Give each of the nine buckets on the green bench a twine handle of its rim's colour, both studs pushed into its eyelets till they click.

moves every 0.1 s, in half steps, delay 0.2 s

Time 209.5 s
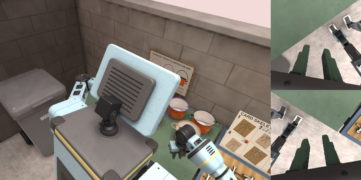C540 R567718367500600500600500509025e608678304 L493719434501600500503500400025e423672467

hold
hold
hold
hold
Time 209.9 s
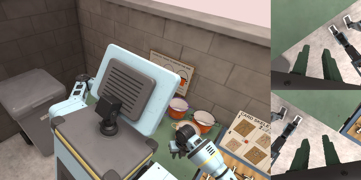C540 R567718367500600500600500509025e608678303 L493719434501600500503500400025e423672467

hold
hold
hold
hold
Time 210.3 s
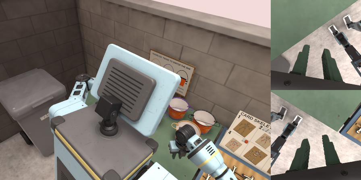C540 R567718367500600500600500509025e608678303 L493719434501600500503500400025e423672467

hold
hold
hold
hold
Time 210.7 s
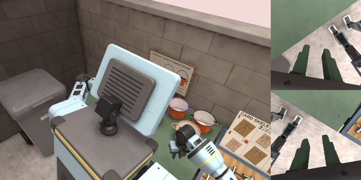C540 R567718367500600500600500509025e608678303 L493719434501600500503500400025e423672467

done
